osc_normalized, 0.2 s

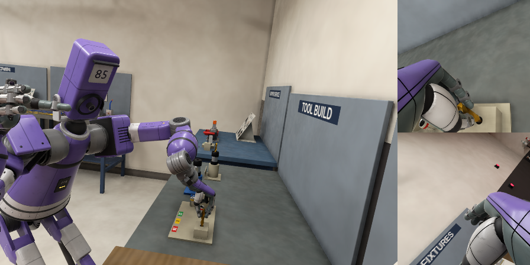R 458 -336 495, 92 39 10, 35 -89 28, 96, tips 15 -12 123, 21 106 124, 4 106 125, -13 107 122. L 574 173 92, 0 0 -100, -62 -79 0, 5, tips 15 -36 125, 24 -57 126, 6 -54 125, -10 -40 66. Base. Camera 915 -634 550, -43 89 -18, 89 45 10

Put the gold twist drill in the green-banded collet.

[0.000, 0.000, 0.000, 0.000, 0.000, 0.000, -1.00, 0.000, 0.000, 0.000, 0.000, 0.000, 0.000, 0.000, 0.000, 0.000, 0.000, 0.000, 0.000, 0.000, 0.000, 0.000, 0.000, 0.000, 0.000, 1.00, 0.006, -0.020, -0.007, 0.000, 0.012, -0.006, 0.000, 0.008, -0.002, 0.000, 0.000, -0.007, 0.000, 0.000, 0.000]
